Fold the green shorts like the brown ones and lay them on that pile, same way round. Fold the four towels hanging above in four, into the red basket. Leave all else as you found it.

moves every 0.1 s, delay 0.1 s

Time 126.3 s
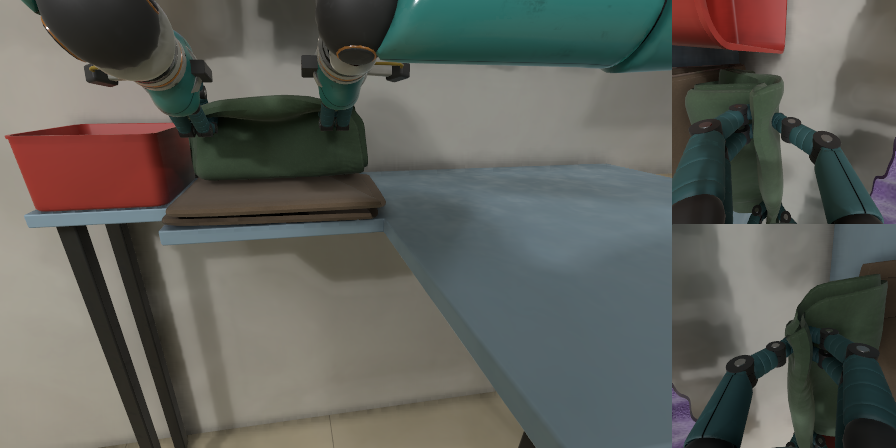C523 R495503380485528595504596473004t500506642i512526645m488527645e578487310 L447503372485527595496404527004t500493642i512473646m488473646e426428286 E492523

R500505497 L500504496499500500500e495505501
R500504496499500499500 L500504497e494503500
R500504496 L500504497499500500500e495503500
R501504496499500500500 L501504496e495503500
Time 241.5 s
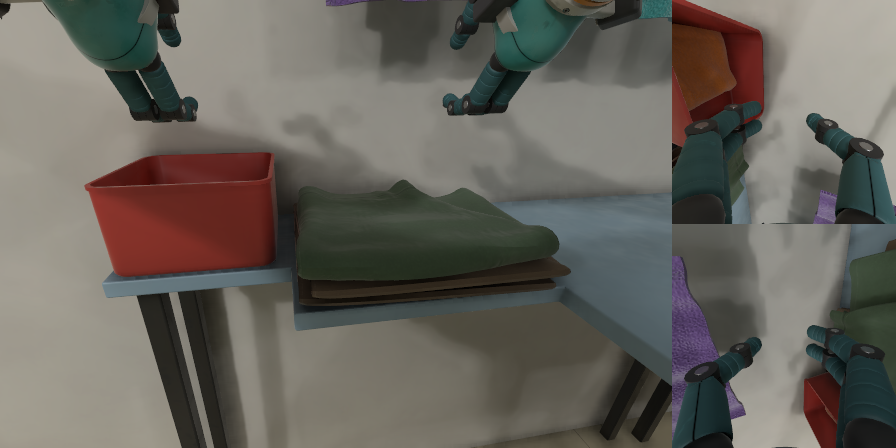C523 R533495349485534593506594467050t500466645i512533646m488533647e616489286 L457495336484534593494406534050t500534645i512467647m488467647e395460275 E492523

B488485500
L502499499 B484480501
B481475501
B478471501
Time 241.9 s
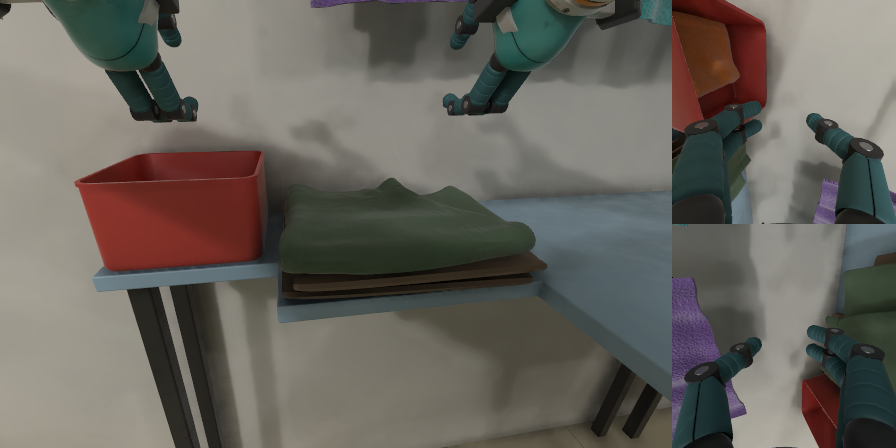C523 R533495349485534593506594467050t500466645i512533646m488533647e617489285 L457495336484534593494406533050t500534645i512467647m488467647e396460275 E492523

B475468501
B473466501
B472465501
B473465501
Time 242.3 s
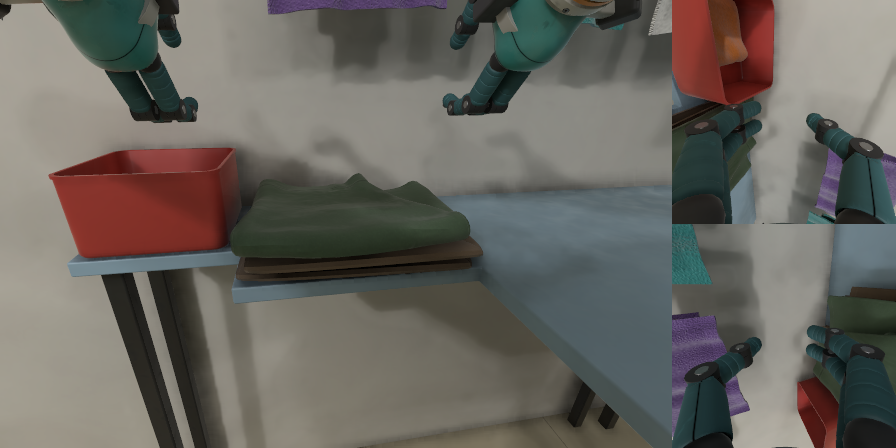C523 R533495349485534593506594467050t500466645i512533646m488533647e616489286 L457495336484534593494406533050t500534645i512467647m488467647e394460276 E492523

B474466501
B475468501
B477470501
B481475500
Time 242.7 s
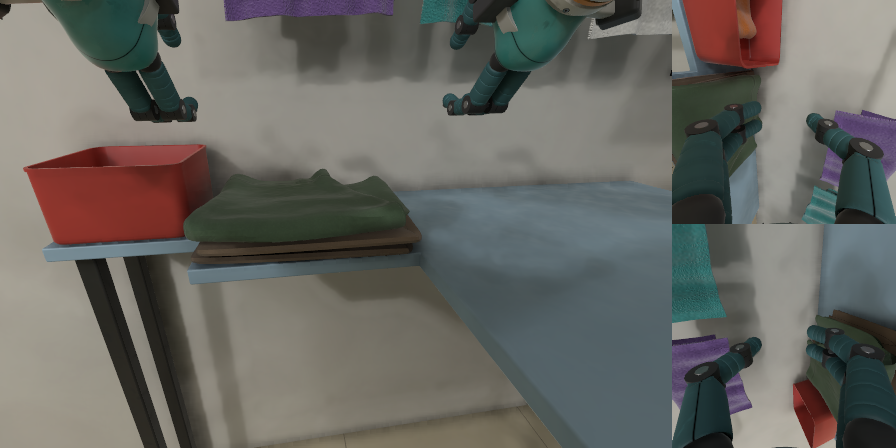C523 R533495349485534593505594467050t500466645i512533646m488533647e617489285 L457495336484534593494406533050t500534645i512467647m488467647e396460275 E492523

B484480500
B488485501
B493490501
hold
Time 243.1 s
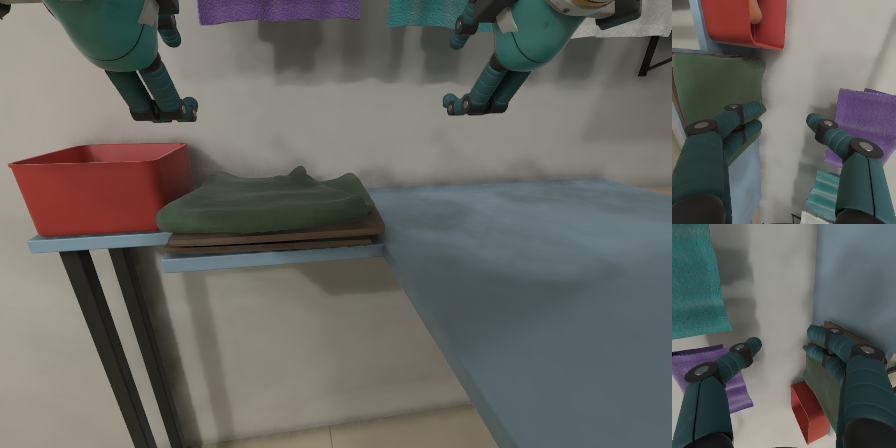C523 R533495349485533593505594467050t500466645i512533646m488533647e616489286 L457495336484534593494406533050t500534645i512467647m488467647e394460276 E491523

hold
hold
hold
hold
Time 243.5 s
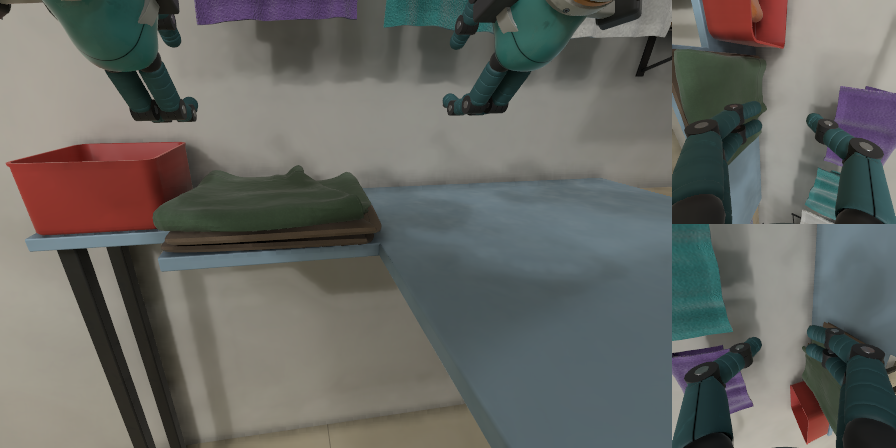C523 R533495349485534593506594467050t500466645i512533646m488533647e616489286 L457495336484534593494406534050t500534645i512467647m488467647e394460275 E492523

hold
hold
hold
R493500504503500500500 L500500505503500500500
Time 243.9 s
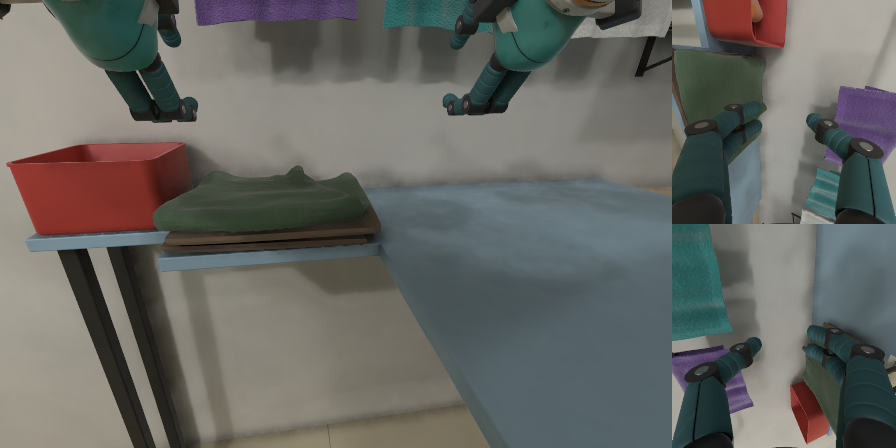C523 R533495349485534593506594467050t500466645i512533646m488533647e616489286 L457495336484534593494406534050t500534645i512467647m488467647e394460276 E492523

R485500508506500501500 L500500510507500501500
R480501511509500501500 L500502514509500501500
R478500513510500502500 L500501516510500502500
R477499514511501502500 L500500518511501502500
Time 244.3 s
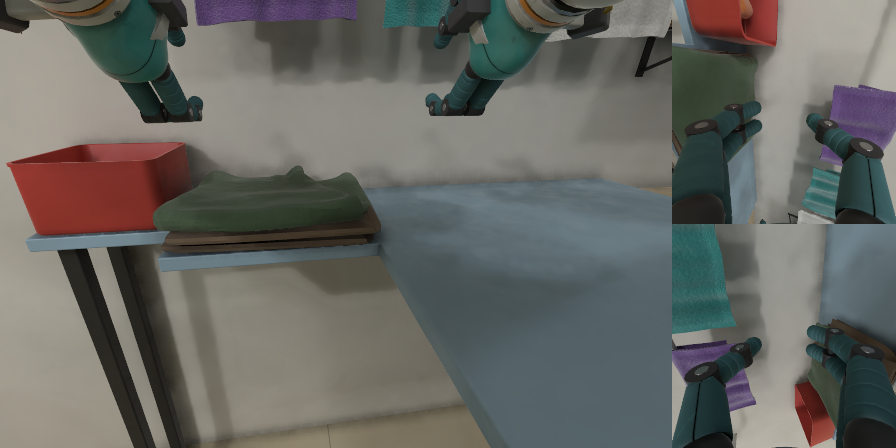C523 R528495352484526595505597475050t500466645i512533646m488533647e611494289 L456495340484526595495403525050t500534645i512467647m488467647e395462276 E492523

R476498515512501502500 L500499519512501502500
R475497517514500502500 L499499521513500502500
R476496519515500502500 L499499523514500502500
R478496520515500502500 L500498523515500502500
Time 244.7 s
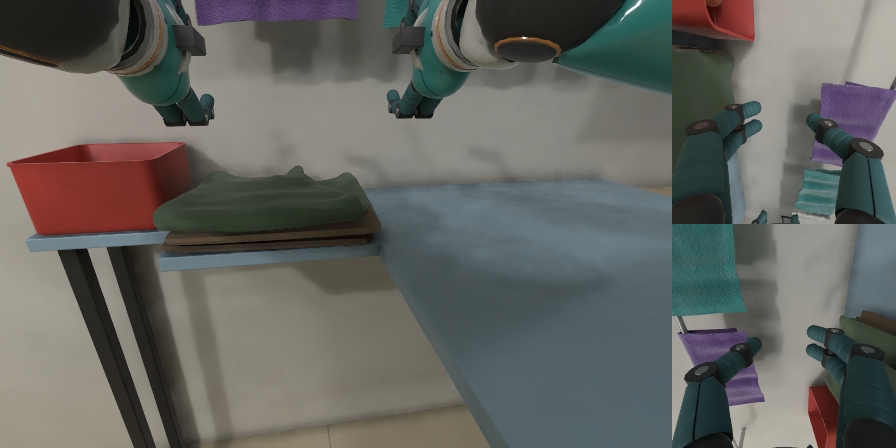C523 R516493360484505599501600495050t500466645i512533646m488533647e597503293 L456494350484505599499400505050t500534645i512467647m488467647e398468279 E492523

R480495521515500502500 L499498523515500502500
R483494522515500502500 L499497524515501502500
R486493522515500502500 L498497524515501502500e512510506
R488492522515500502500 L498496523515500502500e513509507
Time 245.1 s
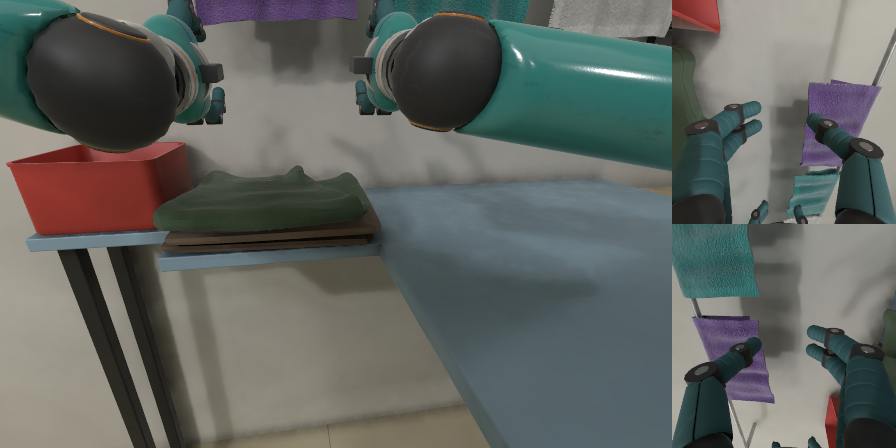C523 R507490369485482597497598518050t500466645i512533646m488533647e588508295 L456492361485482597503402482050t500534645i512467647m488467647e402473281 E492523

R489491521514500502500 L499493522515500502500e514509507
R490490520513500502500 L499492520513500502500
R492489519513500502500 L498491519513500502500
R494491518512500501500 L498492517511500502500
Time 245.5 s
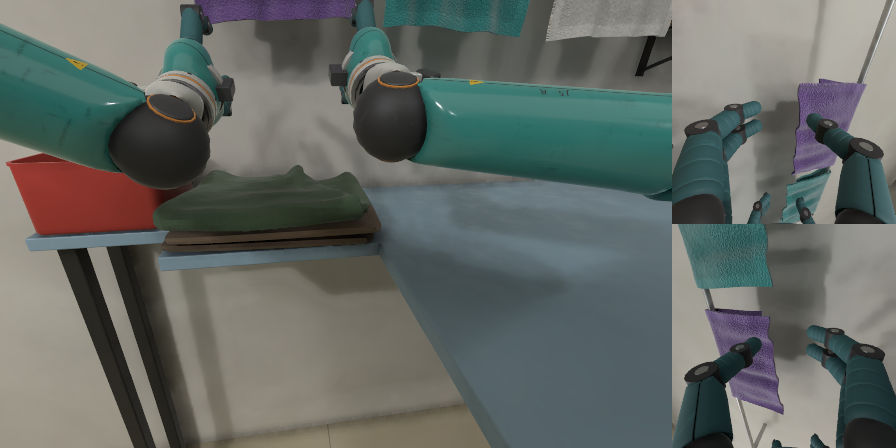C523 R502486377486464592494593536050t500466645i512533646m488533647e582508297 L455489369486463592506407464050t500534645i512467647m488467647e407476283 E492523

R495490516511500501500 L498492516510500501500
R497491514509500501500 L498492514509500501500
R498492512507500501500 L499493512507500501500
R499496507504500501500 L499496507504500500500
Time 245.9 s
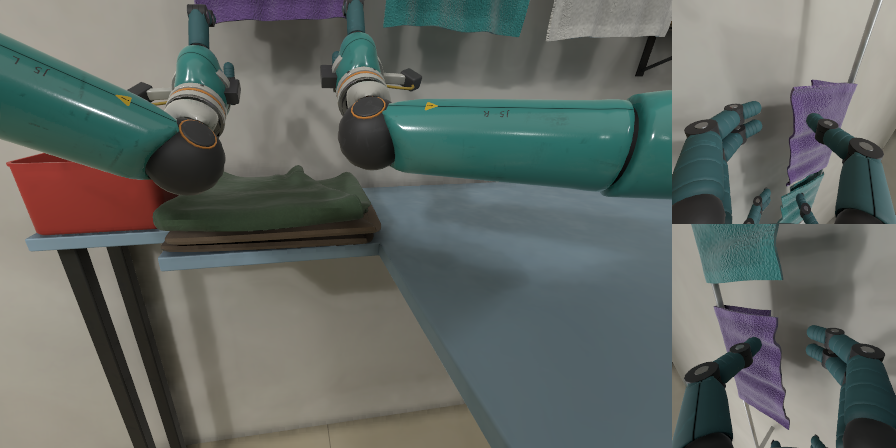C523 R500482384487449585492586551050t500466645i512533646m488533647e575507300 L454485376487448585508414449050t500534645i512467647m488467647e412479285 E492523

hold
hold
R501500500
hold
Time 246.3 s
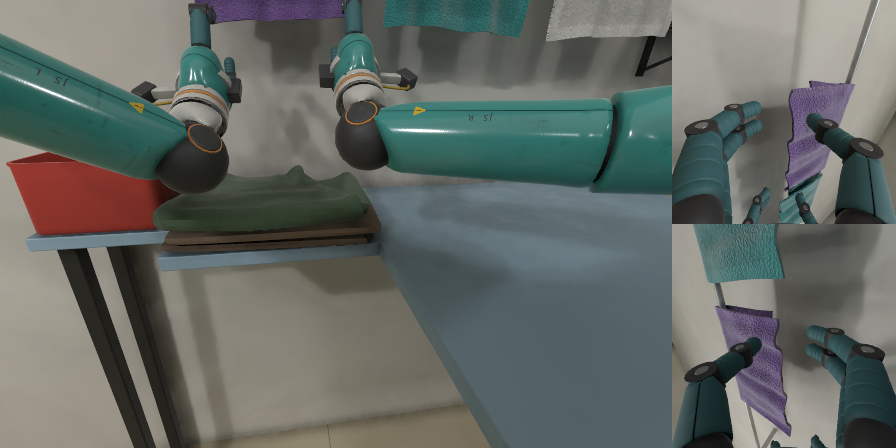C523 R499481386487445583491584554050t500466645i512533646m488533647e573507300 L454484378487445583508416446050t500534645i512467647m488467647e414480286 E492523

hold
R500498501501500500500 L500498501501500501500
R499495503502500500500 L499496503502500501500
R498493504503500500500 L498494505503500500500
